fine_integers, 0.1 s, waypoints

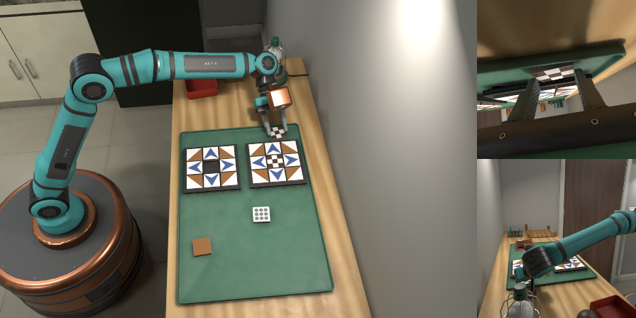R 930 111 887, 22 -71 -67, 96 29 0, 49. Camera 843 -811 1935, -3 61 -80, 100 1 -3
93012,11142,88726,14283,19177,-6337,4925

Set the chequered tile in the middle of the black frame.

93010,11142,90224,14357,19215,-6384,4417
